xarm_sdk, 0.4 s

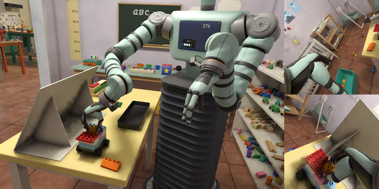R 548 -175 91, 1 -1 -100, 52 -85 1, 24, tips 12 20 104, 17 57 105, 3 57 105. L 471 173 243, 0 0 -100, -100 0 0, 81, tips 13 10 103, 18 -89 104, 3 -90 105. Base. Camera 938 341 457, -75 -57 -33, -61 79 5
right.set_servo_cartesian([547.8, -174.5, 91.4, 179.2, -0.1, 31.3])
right.set_gripper_position(254)
right.move_thumb(12.0, 20.2, 104.1)
right.move_index(17.0, 56.8, 105.2)
right.move_middle(2.8, 57.0, 105.0)
left.set_servo_cartesian([470.6, 173.0, 243.2, 179.9, 0.0, -90.0])
left.set_gripper_position(850)
left.move_thumb(12.7, 10.3, 103.3)
left.move_index(17.8, -89.0, 104.3)
left.move_middle(3.4, -89.5, 105.2)
base.move(0.0, 0.0, 0.0)

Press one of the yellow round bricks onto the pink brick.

right.set_servo_cartesian([547.7, -174.5, 87.0, 179.3, -0.1, 31.3])
right.set_gripper_position(97)
right.move_thumb(14.3, 47.3, 94.1)
right.move_index(16.5, 38.2, 99.1)
right.move_middle(3.3, 47.6, 102.0)
left.set_servo_cartesian([470.6, 172.7, 243.3, 179.9, 0.1, -90.0])
base.move(0.1, 0.0, 0.0)
